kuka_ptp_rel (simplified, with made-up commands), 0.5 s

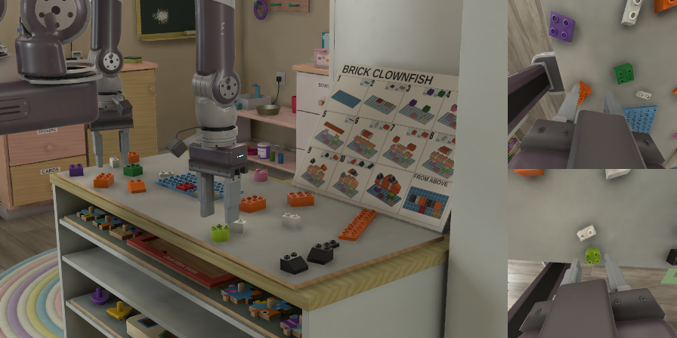R joints 25 20 60 99 -25 -1 -14, 292 -294 60, 1 0 -100, 25 -97 0, 46. L joints -3 36 38 111 -5 -4 82, 331 172 59, 0 -1 -100, 96 -27 0, 46. Torso joints 792. Base. Camera -455 -1345 472, 60 76 -25, 79 -62 -1

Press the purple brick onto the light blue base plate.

R: PTP_REL {A1 0.00, A2 0.27, A3 -0.29, A4 0.05, A5 -0.02, A6 0.00, A7 0.01}
L: PTP_REL {A1 21.98, A2 -1.68, A3 2.47, A4 2.26, A5 -3.48, A6 -3.14, A7 -25.43}
